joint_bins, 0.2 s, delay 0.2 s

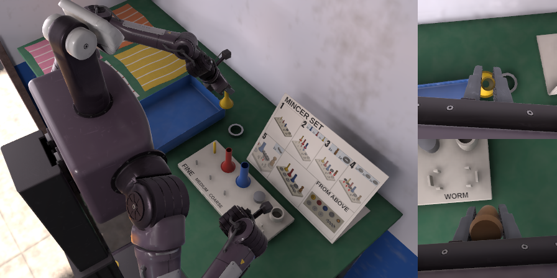R joints -32 40 7 134 -67 -56 88, 315 -250 133, 34 4 -94, 11 -99 0, 32. L joints 57 61 -76 105 -44 -35 108, 566 244 182, 57 -5 -82, -9 -100 0, 15. Torso joints 875. Base. Camera -35 -602 1267, 31 51 -80, 85 -53 -1

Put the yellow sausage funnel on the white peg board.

128 128 128 128 128 128 128 61 124 122 128 147 117 108 148 23 128 128 128 128
